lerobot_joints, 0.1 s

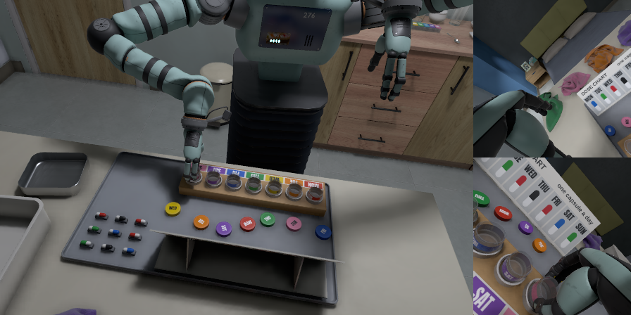R joints 49 74 -62 130 56 -86 111, 438 -257 67, 0 0 -100, 99 -15 0, 28, tips 13 19 104, 17 60 105, 3 61 105. L joints 122 65 -80 113 118 -99 107, 474 107 391, 0 0 -100, -100 0 0, 81, tips 13 10 103, 18 -89 104, 3 -90 105. Torso joints 246. Base. Camera 1042 -196 721, -71 5 -70, 0 100 7
{"right_j1.pos": 48.7, "right_j2.pos": 74.5, "right_j3.pos": -62.2, "right_j4.pos": 130.0, "right_j5.pos": 55.9, "right_j6.pos": -85.8, "right_j7.pos": 110.8, "right_grip.pos": 35, "right_thumb_x.pos": 13.2, "right_thumb_y.pos": 19.2, "right_thumb_z.pos": 104.3, "right_index_x.pos": 17.5, "right_index_y.pos": 59.6, "right_index_z.pos": 105.3, "right_middle_x.pos": 3.1, "right_middle_y.pos": 60.7, "right_middle_z.pos": 105.3, "left_j1.pos": 122.0, "left_j2.pos": 64.6, "left_j3.pos": -79.8, "left_j4.pos": 112.8, "left_j5.pos": 117.7, "left_j6.pos": -99.4, "left_j7.pos": 106.8, "left_grip.pos": 100, "left_thumb_x.pos": 12.7, "left_thumb_y.pos": 10.3, "left_thumb_z.pos": 103.3, "left_index_x.pos": 17.8, "left_index_y.pos": -89.0, "left_index_z.pos": 104.3, "left_middle_x.pos": 3.4, "left_middle_y.pos": -89.5, "left_middle_z.pos": 105.2, "t1.pos": 246.1, "forward.pos": 0.0, "left.pos": 0.0, "turn_left.pos": 0.0}

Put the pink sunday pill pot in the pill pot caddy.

{"right_j1.pos": 48.3, "right_j2.pos": 74.0, "right_j3.pos": -62.4, "right_j4.pos": 129.5, "right_j5.pos": 55.0, "right_j6.pos": -85.5, "right_j7.pos": 110.7, "right_grip.pos": 34, "right_thumb_x.pos": 12.6, "right_thumb_y.pos": 18.6, "right_thumb_z.pos": 104.2, "right_index_x.pos": 17.5, "right_index_y.pos": 59.6, "right_index_z.pos": 105.3, "right_middle_x.pos": 3.0, "right_middle_y.pos": 60.7, "right_middle_z.pos": 105.3, "left_j1.pos": 122.0, "left_j2.pos": 64.6, "left_j3.pos": -79.8, "left_j4.pos": 112.8, "left_j5.pos": 117.7, "left_j6.pos": -99.4, "left_j7.pos": 106.8, "left_grip.pos": 100, "left_thumb_x.pos": 12.7, "left_thumb_y.pos": 10.3, "left_thumb_z.pos": 103.3, "left_index_x.pos": 17.8, "left_index_y.pos": -89.0, "left_index_z.pos": 104.3, "left_middle_x.pos": 3.4, "left_middle_y.pos": -89.5, "left_middle_z.pos": 105.2, "t1.pos": 246.1, "forward.pos": -0.1, "left.pos": -0.1, "turn_left.pos": 0.0}
